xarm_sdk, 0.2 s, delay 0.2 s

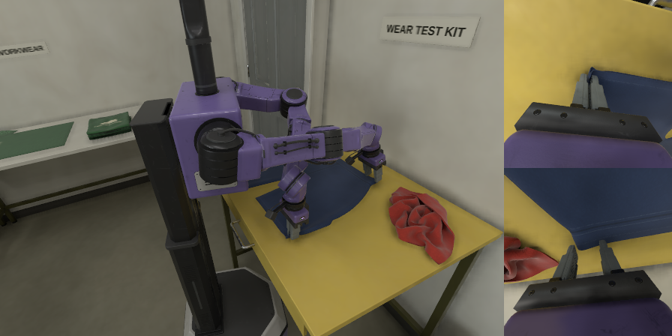R 653 62 873, 29 8 -95, -28 96 0, 42. L 259 -160 855, 0 0 -100, -28 96 0, 8. Base. Camera 90 -753 1502, 7 84 -53, 99 -14 -8
right.set_servo_cartesian([652.8, 62.4, 872.7, -179.9, 17.7, -163.8])
right.set_gripper_position(380)
left.set_servo_cartesian([258.8, -159.8, 854.7, 180.0, -0.1, -164.0])
left.set_gripper_position(69)
base.move(0.0, 0.0, 0.0)

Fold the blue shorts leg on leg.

right.set_servo_cartesian([652.7, 62.5, 864.9, -179.9, 17.7, -163.8])
left.set_servo_cartesian([259.2, -159.0, 852.5, 179.8, 0.1, -164.0])
left.set_gripper_position(70)
